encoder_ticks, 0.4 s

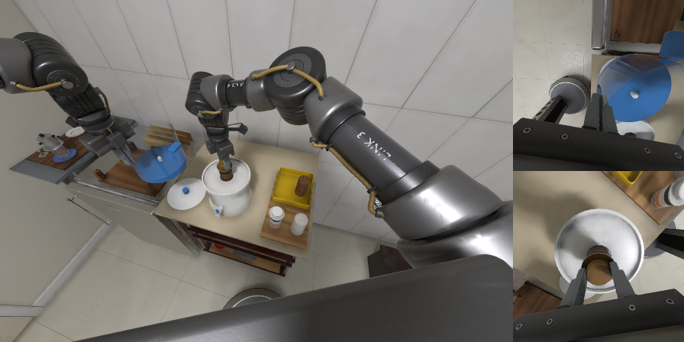R joints 102 -14 -120 56 -69 28 -131, 592 31 245, 0 0 -100, -92 -40 0, 39. L joints 118 33 -126 89 -71 24 16, 576 326 326, 0 0 -100, 81 -59 0, 2. Torso joints 914. Base. Head -10 50. Camera 128 -13 731, 63 -11 -77, -17 -99 0
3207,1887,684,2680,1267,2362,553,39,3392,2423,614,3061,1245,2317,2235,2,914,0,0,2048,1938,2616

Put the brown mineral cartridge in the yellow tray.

3311,1971,724,2823,1243,2388,589,29,3394,2426,618,3070,1248,2312,2242,0,915,0,0,2048,1938,2616
